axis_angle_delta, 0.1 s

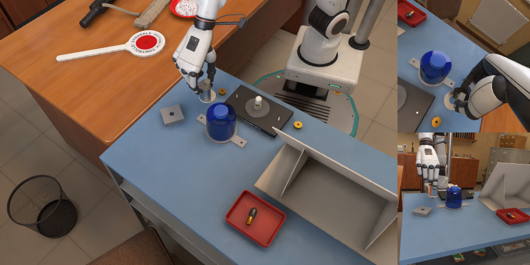R 559 -316 118, -13 10 -99, 95 -28 -16, 18, tips 22 39 176, 21 96 178, 9 61 96, -14 57 86, -30 57 78. Base. Camera 1239 -5 926, -50 -26 -82, -39 92 -5

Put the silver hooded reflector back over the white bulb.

position: -0.3 2.1 4.1; rotation: 0.27 0.91 0.30 0.3; gripper: 0.3; thumb: 0.0 0.8 -0.2; index: 0.1 -1.0 -0.2; middle: 0.0 0.0 -0.4; ring: 0.0 0.1 -0.4; little: 0.0 0.1 -0.2
base: 0.0 0.0 0.0
